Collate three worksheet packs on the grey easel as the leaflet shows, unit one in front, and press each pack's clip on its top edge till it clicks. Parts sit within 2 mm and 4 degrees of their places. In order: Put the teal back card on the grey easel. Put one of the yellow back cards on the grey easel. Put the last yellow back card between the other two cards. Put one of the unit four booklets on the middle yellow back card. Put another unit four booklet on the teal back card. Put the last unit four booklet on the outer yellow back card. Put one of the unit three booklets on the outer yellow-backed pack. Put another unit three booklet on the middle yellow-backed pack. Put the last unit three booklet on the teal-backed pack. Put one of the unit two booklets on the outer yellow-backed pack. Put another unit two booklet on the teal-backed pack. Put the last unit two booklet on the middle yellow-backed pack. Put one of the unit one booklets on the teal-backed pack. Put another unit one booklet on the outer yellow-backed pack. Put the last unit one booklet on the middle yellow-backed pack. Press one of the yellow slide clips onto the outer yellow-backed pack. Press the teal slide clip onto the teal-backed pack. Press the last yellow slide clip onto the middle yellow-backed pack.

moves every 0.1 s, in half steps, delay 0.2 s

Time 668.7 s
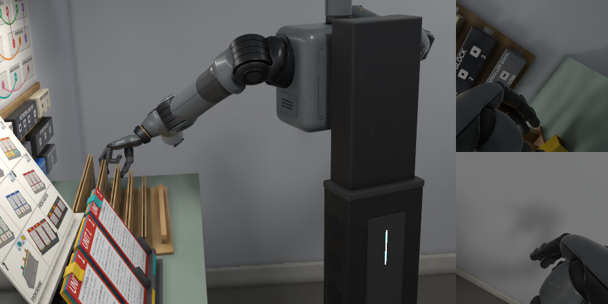C516 R591600845499600500502500600096t517487622i529606623m506607625r482607621e643564748 L405658741477592469596527507030t517476623i526430624m506430625r487460567e465596673

L504534501
L502528502
L500518500
L500508498
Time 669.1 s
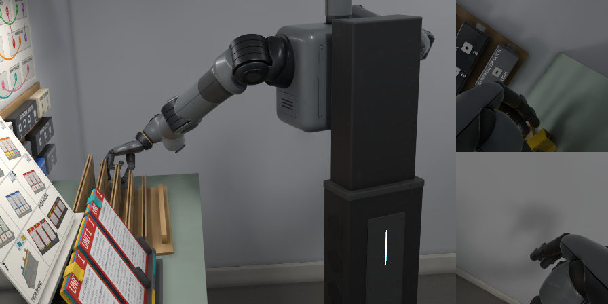C516 R591600845499600500502500600096t517487622i529606623m506607625r482607621e643564748 L406664742477592469596527506030t517476623i526430624m506430625r487460567e467597675

hold
hold
hold
Lt500496500i500504500m500505500
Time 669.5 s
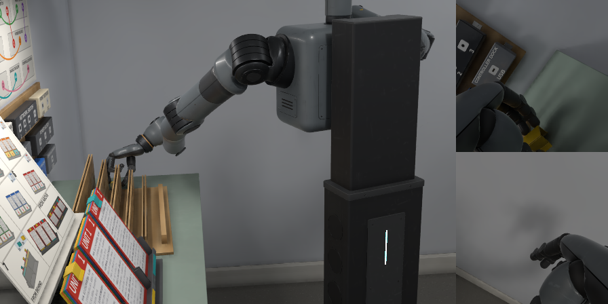C516 R591600845499600500502500600096t517487622i529606623m506607625r482607621e643564748 L406665742477592469596527506030t517476623i526430624m506430625r487460567e469598676

L500500500
Li500504500m500505500
Lt500497500i500504500m500505500
Lt500497500i500504500m500505500
Li500504500m500505499
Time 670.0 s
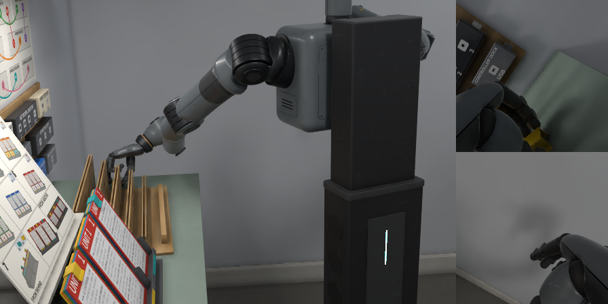C516 R591600845499600500502500600096t517487622i529606623m506607625r482607621e643564748 L406665742477592469596527506021t517472623i525434624m506435625r487460567e469598676

Lt500502500i500504500m500500499
Lt501495499i500502500m500504499
Lt502480494i499508497m500509496r500500498
Lt504468487i499513494m500515493r500500497
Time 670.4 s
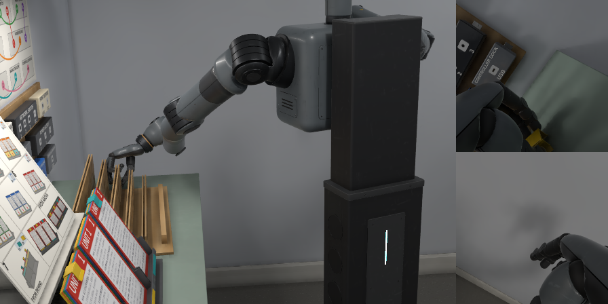C516 R591600845499600500502500600096t517487622i529606623m506607625r482607621e643564748 L406665742477592469596527506018t517472623i525438625m506438624r487460567e469598676

Lt504466485i499516493m500516492
Lr500500497
Lt504468486m500516493r500500497
hold
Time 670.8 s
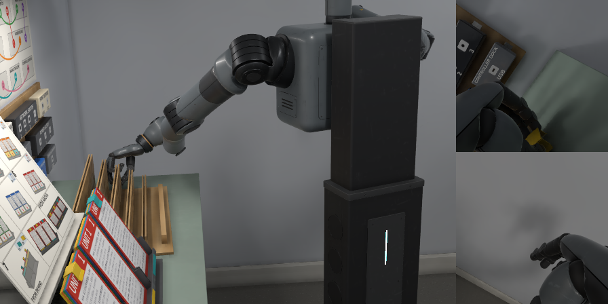C516 R591600845499600500502500600096t517487622i529606623m506607625r482607621e643564748 L406665742477592469596527506013t517469623i525439624m506439624r487460564e469598676

L500496500r500500497
L500490500
L500476498
L500458498m500516492r500499498e473484482
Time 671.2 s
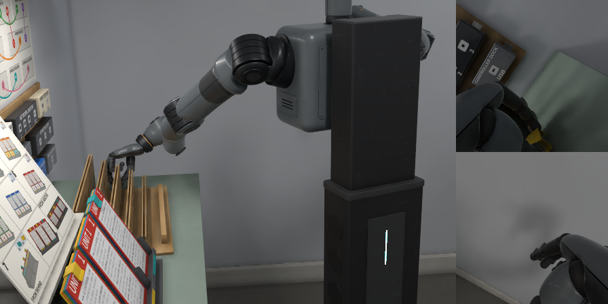C516 R591600845499600500502500600096t517487622i529606623m506607625r482607621e643564748 L406665742477592469596527506013t517469623i525439624m506439624r487460561e469598676

L500440500
L500424500
L504418497500502498500r500499498
L512418496499504496500
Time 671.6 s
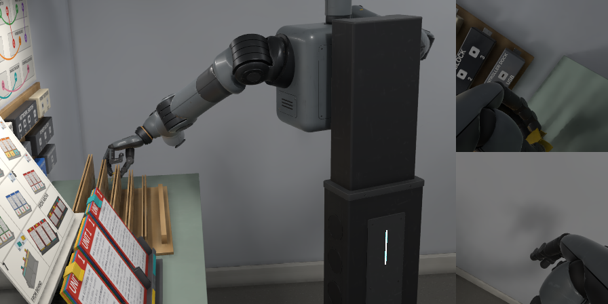C516 R591600845499600500502500600096t517487622i529606623m506607625r482607621e643564748 L406656742476592469596527506013t517469623i525439624m506440624r487459558e464595672

L523432492499508492500
L534452487500512488500
L544470481500518484500e474490449
L551476476499524480500e473488445
